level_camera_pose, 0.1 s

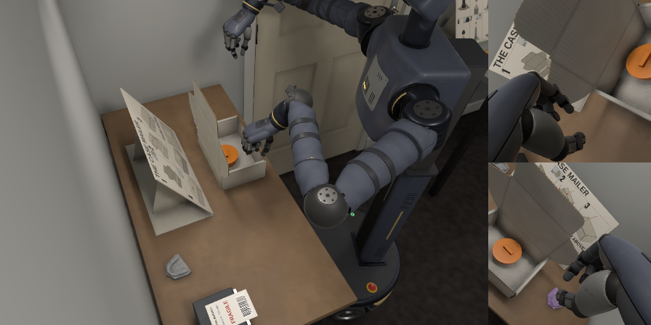R -9 726 1111, 0 100 0, -80 0 -61, 5, tips 15 32 125, 16 61 126, 7 43 74, -10 40 66, -22 39 60. L 45 854 788, -2 99 -12, 100 1 -10, 17, tips 15 -25 124, 16 -69 125, 6 -44 74, -10 -40 66, -22 -39 60. Base. Camera 1068, 1 75 66, 100 -1 0
R498682528500600500420500439005t500500500i500500500m500500500r500500500l500500500 L511713447498599488600501490017t500500500i500500500m500500500r500500500l500500500 B500500500

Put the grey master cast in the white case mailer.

Ri499500500l500499499 L506714435496599486598501479016i500501500l501500500
